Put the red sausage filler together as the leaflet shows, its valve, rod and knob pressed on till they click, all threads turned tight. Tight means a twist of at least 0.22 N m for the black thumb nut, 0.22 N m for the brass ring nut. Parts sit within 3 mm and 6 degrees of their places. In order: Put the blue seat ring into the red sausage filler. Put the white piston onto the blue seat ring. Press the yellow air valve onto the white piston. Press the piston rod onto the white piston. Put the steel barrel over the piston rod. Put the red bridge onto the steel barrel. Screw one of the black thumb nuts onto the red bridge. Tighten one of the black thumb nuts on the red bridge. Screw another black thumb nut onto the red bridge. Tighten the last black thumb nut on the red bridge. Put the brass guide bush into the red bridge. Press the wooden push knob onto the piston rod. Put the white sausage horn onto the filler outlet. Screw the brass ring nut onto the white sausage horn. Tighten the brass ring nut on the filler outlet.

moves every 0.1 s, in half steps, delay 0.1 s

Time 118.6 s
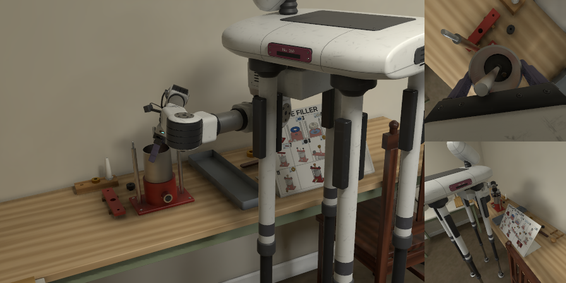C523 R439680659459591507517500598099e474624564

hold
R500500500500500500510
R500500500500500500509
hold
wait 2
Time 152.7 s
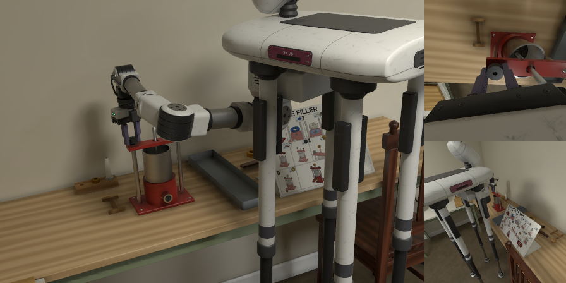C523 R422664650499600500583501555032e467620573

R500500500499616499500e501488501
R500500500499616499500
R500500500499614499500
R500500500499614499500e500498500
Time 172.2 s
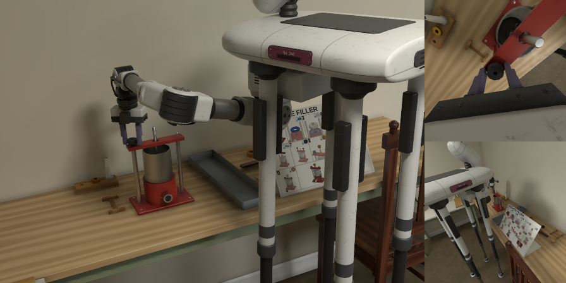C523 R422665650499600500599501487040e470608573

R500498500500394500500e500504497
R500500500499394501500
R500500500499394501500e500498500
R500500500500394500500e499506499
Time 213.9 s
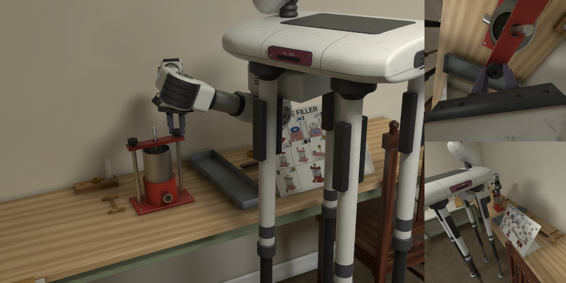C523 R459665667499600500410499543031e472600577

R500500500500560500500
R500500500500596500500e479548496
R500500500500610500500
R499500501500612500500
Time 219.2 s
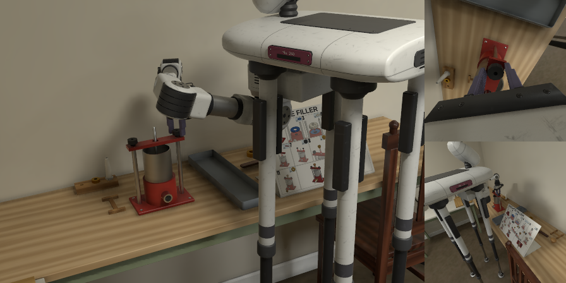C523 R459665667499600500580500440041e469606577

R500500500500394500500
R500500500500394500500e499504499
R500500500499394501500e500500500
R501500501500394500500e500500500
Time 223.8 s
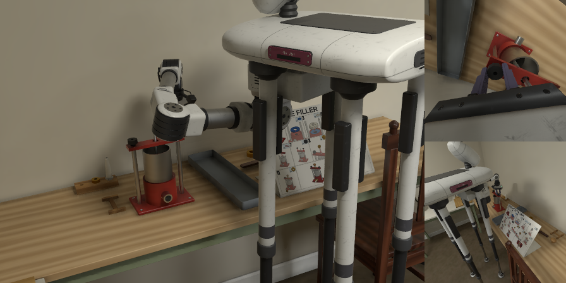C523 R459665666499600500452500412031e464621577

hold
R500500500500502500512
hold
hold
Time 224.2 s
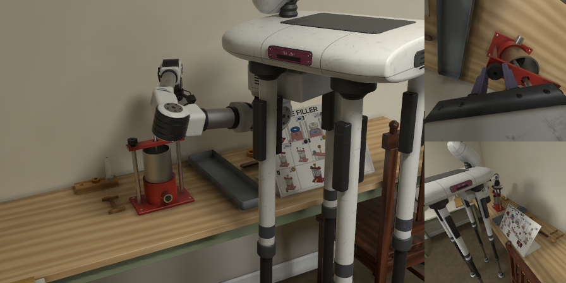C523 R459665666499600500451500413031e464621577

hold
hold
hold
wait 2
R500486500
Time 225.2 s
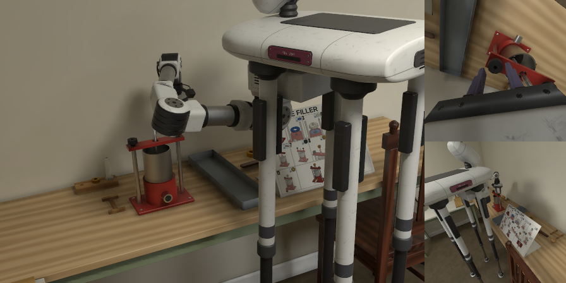C523 R459660667499600500452500412043e464618578

R438482559510452499500e484466544
R425502564513436496500e479488544
R421514554514428494500
R411526541514426494500
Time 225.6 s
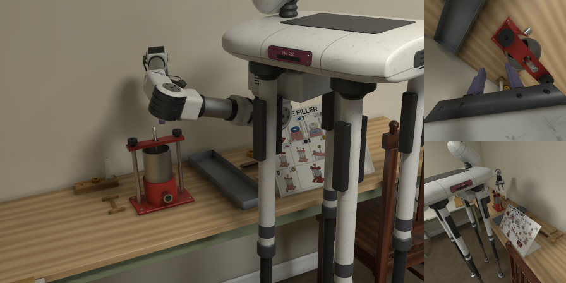C523 R448655677500600506481506402043e462610585

R400538530514426492500
R387552520513428490500
R380562510511430489503
R380566501513432487500
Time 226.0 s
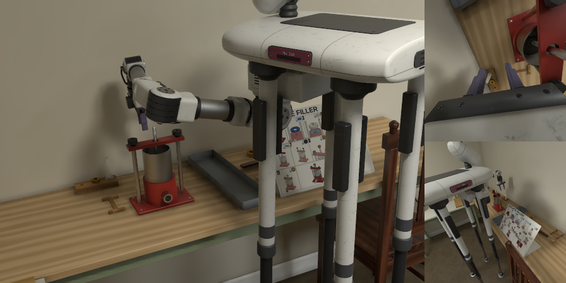C523 R425664684501599517538515409043e459614590

R381568494514432486500
R383570493513430484500
R383570493513428482500
R387568494511428480500
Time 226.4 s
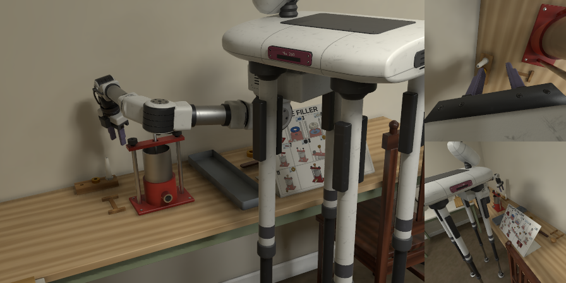C523 R400677684502596527578515439046e454623594

R394564493511432480500
R408556493510442482500
R425546496508454483500
R446532497506468489500
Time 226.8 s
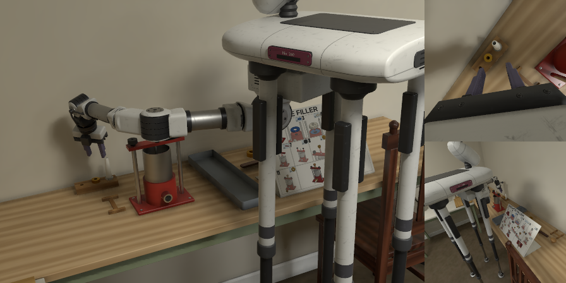C523 R380688682502594535598505480046e450633604

R467522499504478493500
R484510499
hold
hold
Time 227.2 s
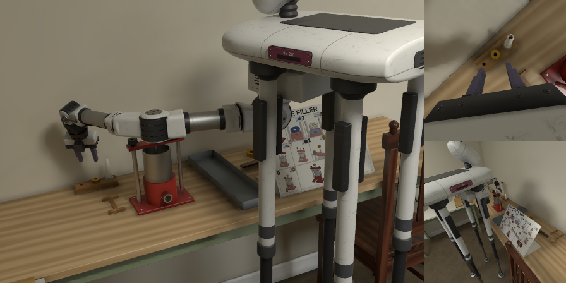C523 R374692682502592538600501493046e449637611

R500502500
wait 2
R501504501
R503516508e499496504
R504534518
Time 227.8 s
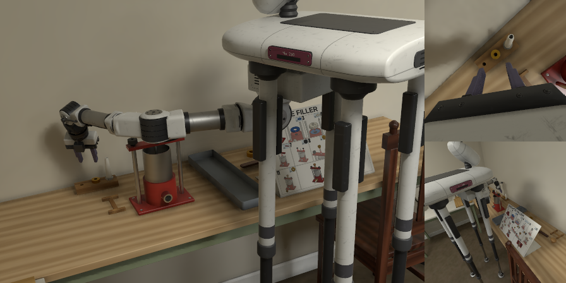C523 R374692682502593538600501493046e449637611

R504552527501502499500e496494524
R504564527e493490533
R500558520499498501500
R497544511
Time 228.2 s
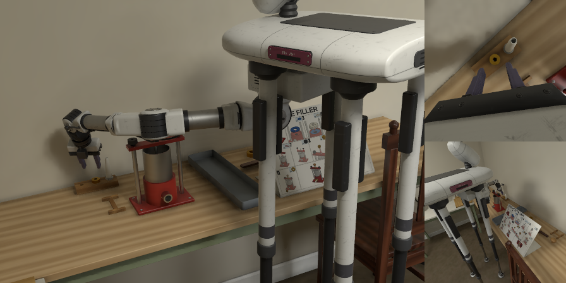C523 R375700686503592538600500492046e448636615

R496526504
R497510500
Re499474504
Re499472504
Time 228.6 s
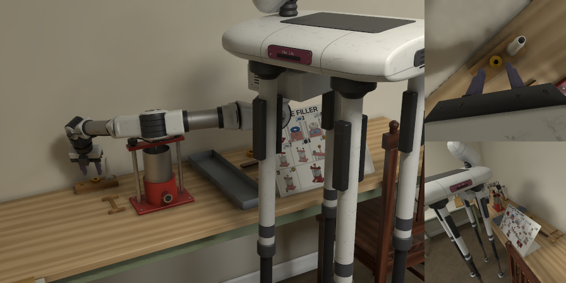C523 R374708688502593538600501493046e448638618

Re499472504
Re499472504
Re500472506
R500502500
R501510504
R501520510
R501528513
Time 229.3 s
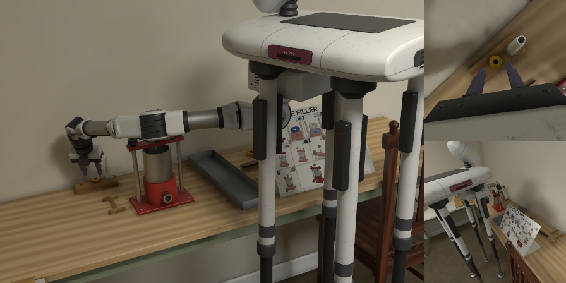C523 R374708688501593538600501493046e448638618

R501530513
R501526510
R500522508
R500518508
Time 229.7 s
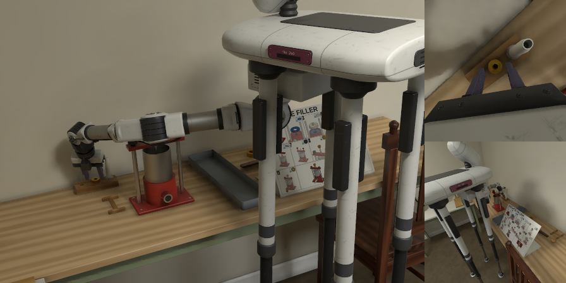C523 R374714691502593538600501493046e448642620

R501516507
hold
hold
R500500500501500501474
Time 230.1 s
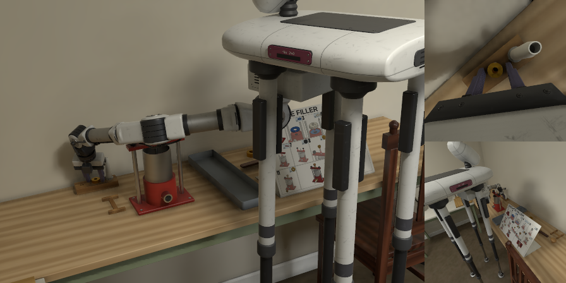C523 R374718692502593538600501493046e448644622

hold
hold
hold
hold
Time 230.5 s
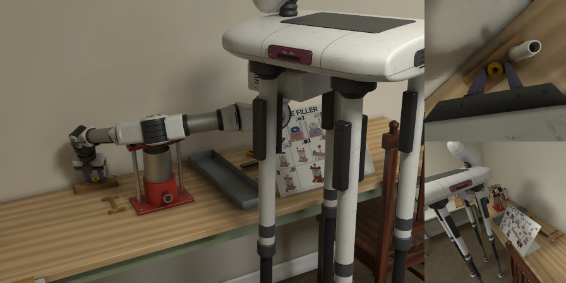C523 R374717692501592538600502493034e448644621

hold
hold
R500492500
R500484500
R500470500
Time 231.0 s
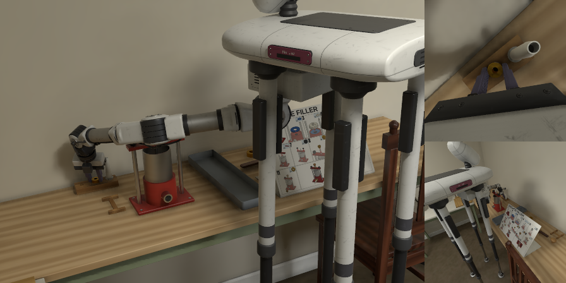C523 R374717692501592538600502493031e448643621

R500460500
R500458500
R500466500
R500478500
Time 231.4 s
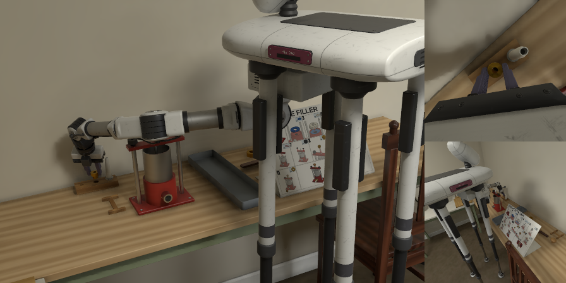C523 R375710692501592538600502493031e448639620

hold
hold
hold
R504490493500498500500
R507476484500496500500
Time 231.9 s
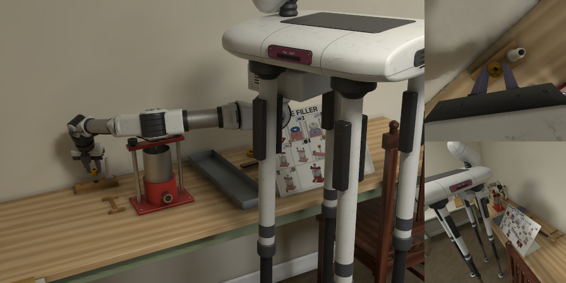C523 R375707692501592538600502493031e448638619

R511454469500494500500
R518434459499492499500
R525414446499488499500
R533402439500486500500
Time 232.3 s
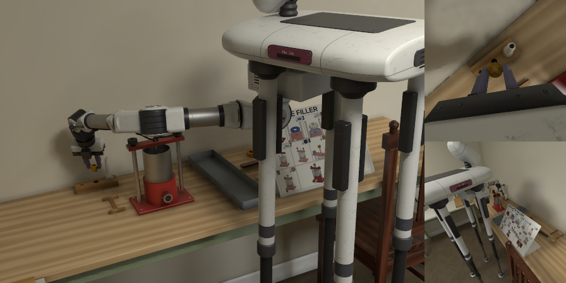C523 R377699687499593538600502497031e449631611

R545398438500484500500
R558402442499484499500
R572408450500484497500e557412424
R585414458500484497500e562422426
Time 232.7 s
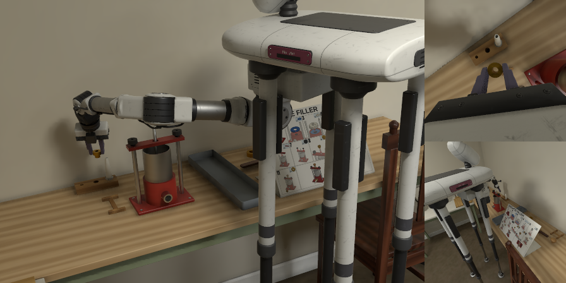C523 R384682676495593537600502507031e456616593

R595420465500486497500e561458422
R600424470501488499500e559484421
R605430474501488499500e557498424
R607434477500486500500e558494434
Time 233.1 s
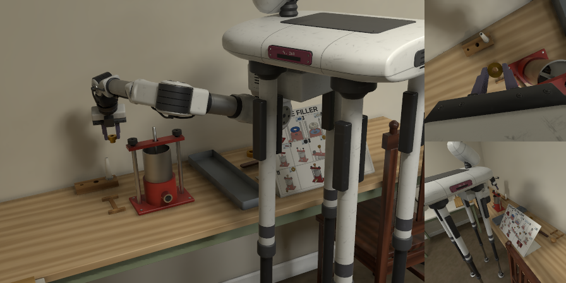C523 R402665667492593536598502518031e469605577

R609436479501486499500e557500441
R607436480501486499500e558496448
R600442482500488497500e545508455
R586452484500490497500e538506465
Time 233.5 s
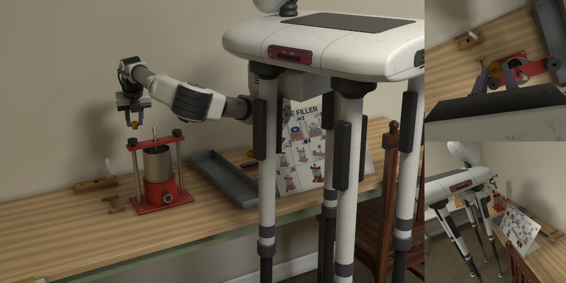C523 R424652662488593536596502527031e481604564

R561478487501492499500
R537502491
R517516497
R506516500
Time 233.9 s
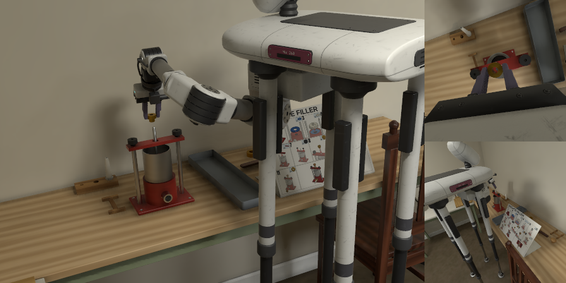C523 R440645659486593535594502534031e488605558

R500510500
hold
R500500500
hold
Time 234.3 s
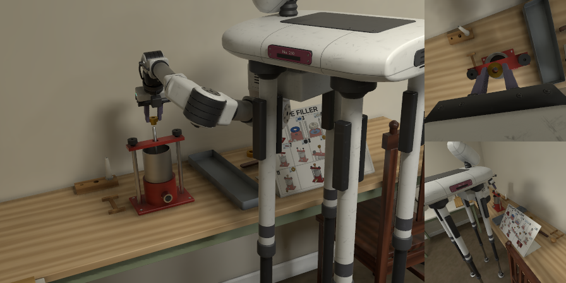C523 R441647659486593535594501534031e488606557

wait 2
R499502499500498500500
R497508497
R499512499
R500516500
R500520500
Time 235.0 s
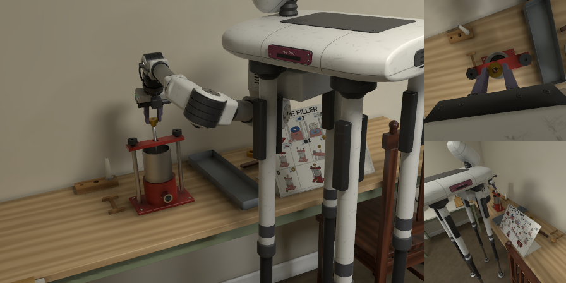C523 R441649659486593535594501535031e489606557

R500526500
R501530499
R500532500
R500530500
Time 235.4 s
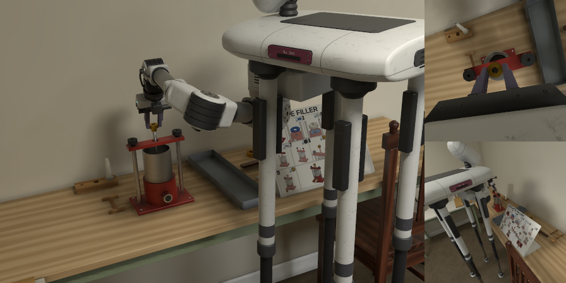C523 R441654659486593535594501535031e488608557

R500526500
R501520499
R501516499
R500508500
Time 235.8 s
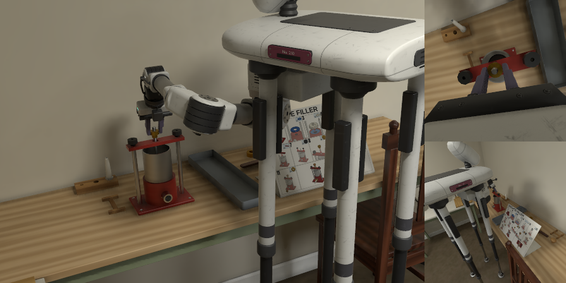C523 R441660659486593535594501535031e488610556

hold
hold
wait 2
R500502500
R500504500
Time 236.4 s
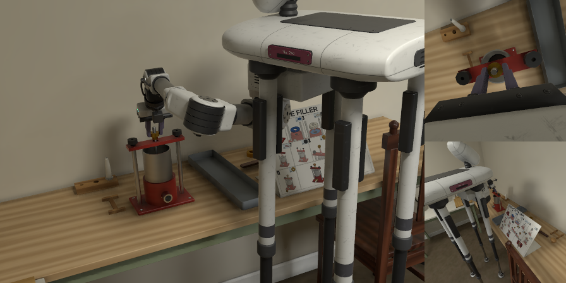C523 R440661659486593535594501535031e488611556

R500508500
R501508499
R501510499
R500510500
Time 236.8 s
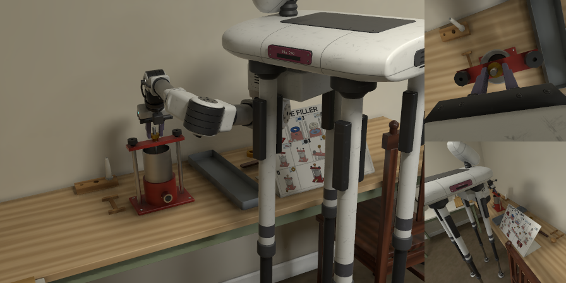C523 R441662659486593535594501535031e488611556

R500510500
R500508500
R500508500
R500508500
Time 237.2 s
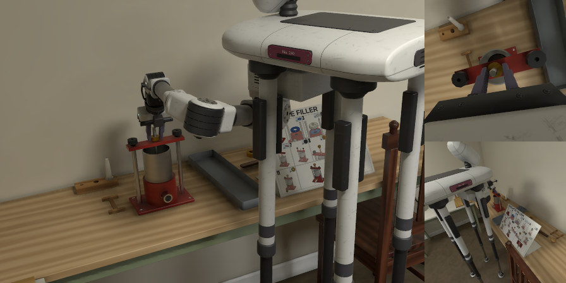C523 R440664658486593535594501535031e487612556

R500508500
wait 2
R500500500
R500500500500500500510
hold
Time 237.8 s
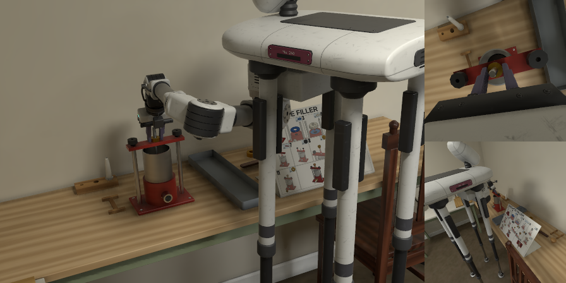C523 R440665659486592535594501535031e487613556

hold
hold
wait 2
R501488496
R503472492499502499500
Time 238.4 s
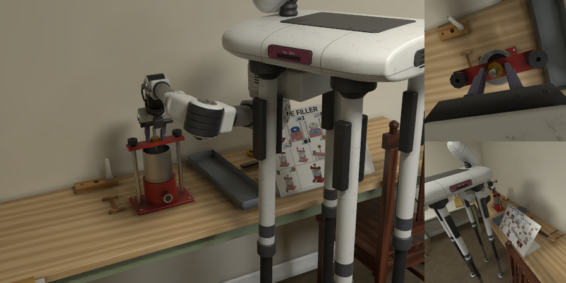C523 R440665659486592535594501535041e487613556

R501454493
R501444507500504500503
R506448548500510500500
R517462588497518500505
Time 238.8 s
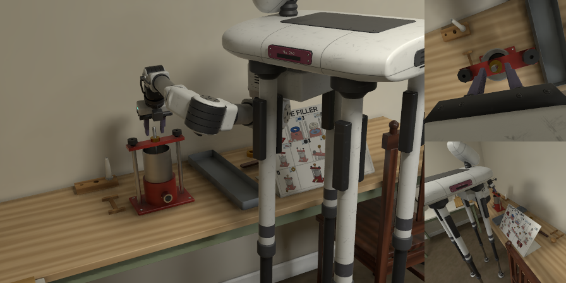C523 R441657658486593535594501533041e488610556

R550484600497520500500
R586502592497518500500
R612514578499514499500e453502547
R619520571500514500504e455504551
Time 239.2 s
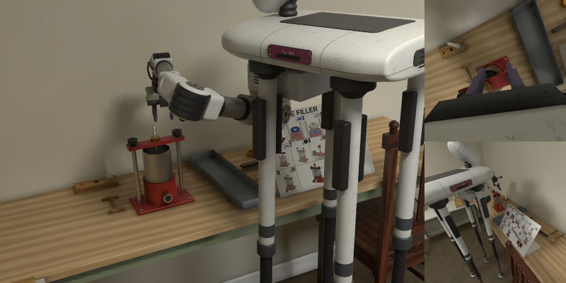C523 R451653676491593535598501521046e478603568

R620524566500514500500e452504559
R622524565500514500500e445506575
R623522566499516499500e441500591
R622524565499516499504e436508606
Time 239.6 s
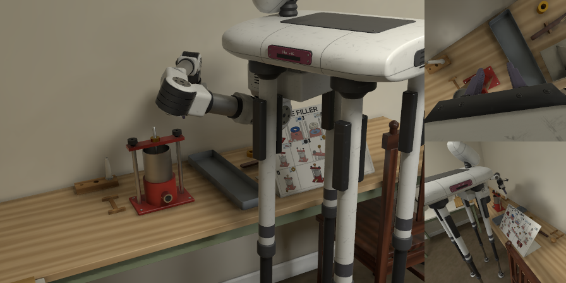C523 R475657690494594535599502512050e467604580

R622524565500516500500e445498623
R622522565501516499500e453498637
R620522564499516499500e458510656
R622522565499516499504e469514667
